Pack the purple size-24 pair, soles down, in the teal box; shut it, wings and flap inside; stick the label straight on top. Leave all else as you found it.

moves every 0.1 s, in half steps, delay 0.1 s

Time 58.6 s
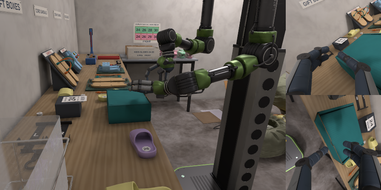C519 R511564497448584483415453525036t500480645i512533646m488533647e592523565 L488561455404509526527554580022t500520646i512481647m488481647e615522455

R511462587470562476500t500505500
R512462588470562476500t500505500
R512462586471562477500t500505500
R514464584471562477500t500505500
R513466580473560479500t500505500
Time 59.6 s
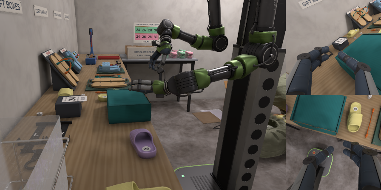C519 R515552526462591486452494587021t500494645i512532646m488532647e611519565 L488561455404509526527554580022t500520646i512481647m488481647e615522455

Ri500495500m500495500
Ri500495500m500494499
Ri500495500m500494500
Ri500495500m500495500
Ri500495500m500495500
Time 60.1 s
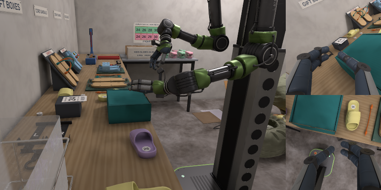C519 R515552527462591486453494588012t500495645i512525646m488524647e611519564 L488561455404509526527554580022t500520646i512481647m488481647e615522455

Ri500495500m500495500
Ri500495500m500495500 B502500500
Ri500495500m500495500 B511499501
Ri500495500m500495500 B525498502
Ri500495500m500495500 B538498504
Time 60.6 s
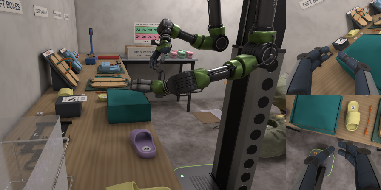C519 R513551526461591486453494588006t500495645i512519646m488518647e606519564 L485560455404509526527554580022t500520646i512481647m488481647e610522455

Ri500495500m500495500 L487506498501500499500 B544498504
Ri500495500m500495500 B540497504
Ri500495500m500495500 B528498502
Ri500495500m500495500
Ri500495500m500495500
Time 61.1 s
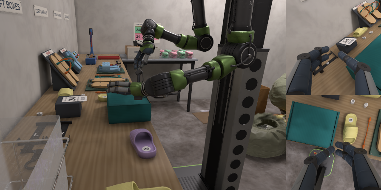C519 R491553523463592486452495588000t500495645i512512647m488511647e589519562 L465562451404510525527553580022t500520646i512481647m488481647e594522453

Ri500495500m500495500
Ri500495500m500495500
Ri500495500
Rt500503499i500498499m500498499
Rt500506497i500497498m500496498
